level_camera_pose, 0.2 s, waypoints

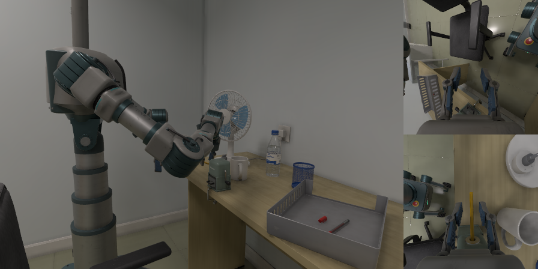R 24 291 1037, -10 88 47, 86 -16 48, 36. L -147 264 866, 13 75 -65, -47 62 63, 44. Base. Camera 383, 0 17 99, 100 -1 0
R506573509490588547586484548036 L463566466513575435453562563044 B500500500

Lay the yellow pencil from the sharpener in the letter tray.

R506573509490588547586484548000 L463566466513575435452562562044
